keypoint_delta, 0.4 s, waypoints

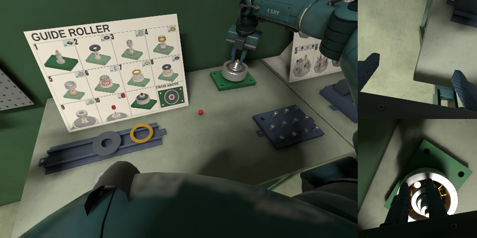R 240 383 615, 8 99 13, 85 0 -52, 24. L -416 320 79, 0 100 0, 96 0 29, 110. Base. Head -17 52. Camera 466, 0 78 62, 100 0 0

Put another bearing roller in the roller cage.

R512452475497500494497500494 B500500500
